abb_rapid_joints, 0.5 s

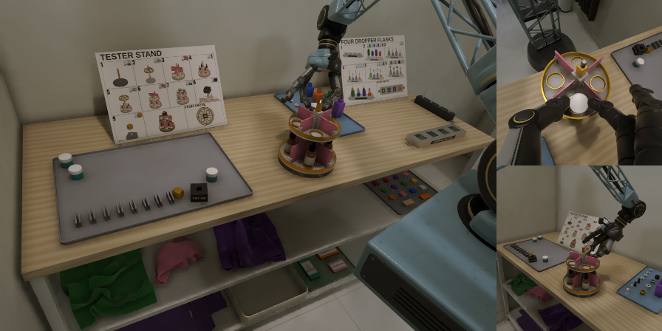R joints 27 55 2 73 12 85 -81, 689 -243 195, -39 44 -81, 65 75 10, 29, tips 0 -28 175, 30 97 176, 0 25 177, -30 103 173. Torso joints 583. Camera 40 601 684, 60 -53 -60, -60 -79 10
MoveAbsJ [27.4,55.2,1.7,73.4,11.7,85.1,-81.4], vmax, fine, tool0;
g_MoveTo 29.0;
Set_thumb [0.0,-27.8,175.4];
Set_index [30.3,96.9,175.8];
Set_middle [0.0,24.5,177.5];
Set_ring [-30.3,102.7,173.2];
Set_torso [583.3];

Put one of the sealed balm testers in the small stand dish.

MoveAbsJ [27.3,56.7,1.7,72.9,11.5,84.5,-81.3], vmax, fine, tool0;
g_MoveTo 14.5;
Set_thumb [0.0,-14.2,170.8];
Set_index [30.3,97.3,175.7];
Set_middle [0.0,4.1,169.8];
Set_ring [-30.3,102.3,173.4];
